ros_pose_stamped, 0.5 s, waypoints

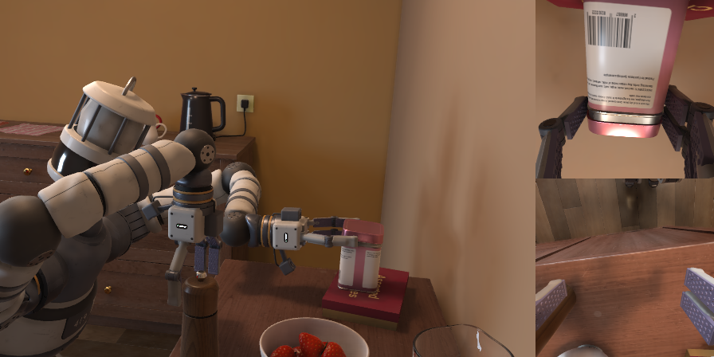R 388 -121 925, 0 0 -100, 0 100 0, 120. L 620 104 974, 100 6 7, -6 99 -8, 81. Camera 715 -881 1317, -25 94 -24, 96 27 4
right_pose: {position: {x: 0.3880, y: -0.1206, z: 0.9246}, orientation: {x: 0.000, y: -1.000, z: -0.001, w: 0.001}}
right_gripper: {position: 0.1200}
left_pose: {position: {x: 0.6204, y: 0.1039, z: 0.9739}, orientation: {x: -0.050, y: 0.681, z: -0.007, w: 0.731}}
left_gripper: {position: 0.0811}

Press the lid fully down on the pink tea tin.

right_pose: {position: {x: 0.3879, y: -0.1206, z: 0.9247}, orientation: {x: 0.000, y: -1.000, z: -0.001, w: 0.001}}
left_pose: {position: {x: 0.6311, y: 0.1025, z: 1.0196}, orientation: {x: -0.032, y: 0.804, z: 0.012, w: 0.593}}
left_gripper: {position: 0.1001}
